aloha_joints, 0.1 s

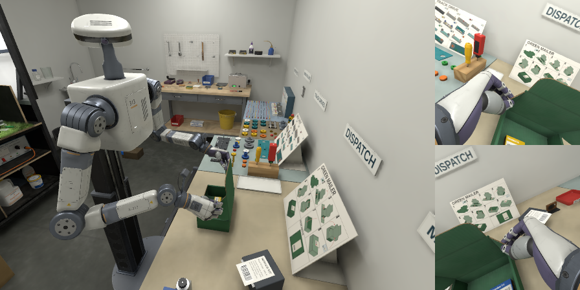R joints -12 24 -20 119 -6 -37 94, 491 -127 187, 48 69 -55, 82 -57 1, 0, tips 15 39 125, 21 52 126, 4 53 124, -13 51 122, -27 49 110. L joints -13 24 -17 119 -1 -36 90, 490 147 188, 48 -68 -55, -82 -57 -1, 0, tips 15 -39 125, 21 -53 126, 4 -52 126, -13 -51 121, -27 -49 109. Torso joints 883. Base. Camera 592 -765 812, -15 87 -47, 98 17 1
[-0.232, 0.426, -0.291, 2.085, -0.014, -0.634, 1.564, 0.00, 0.015, -0.039, 0.125, 0.021, -0.053, 0.126, 0.004, -0.052, 0.126, -0.013, -0.051, 0.121, -0.027, -0.049, 0.109, -0.205, 0.417, -0.355, 2.077, -0.098, -0.648, 1.638, 0.00, 0.015, 0.039, 0.125, 0.021, 0.052, 0.126, 0.004, 0.053, 0.124, -0.013, 0.051, 0.122, -0.027, 0.049, 0.110, 0.883, 0.000, 0.000, 0.000]

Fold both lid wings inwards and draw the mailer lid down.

[-0.351, 0.162, -0.245, 2.103, -0.306, -0.623, 1.619, 0.00, 0.016, -0.051, 0.121, 0.020, -0.046, 0.123, 0.004, -0.048, 0.124, -0.013, -0.050, 0.121, -0.028, -0.050, 0.109, -0.328, 0.168, -0.312, 2.088, -0.392, -0.641, 1.706, 0.00, 0.016, 0.052, 0.121, 0.021, 0.045, 0.124, 0.004, 0.052, 0.124, -0.012, 0.047, 0.121, -0.027, 0.049, 0.110, 0.882, 0.000, 0.000, 0.000]
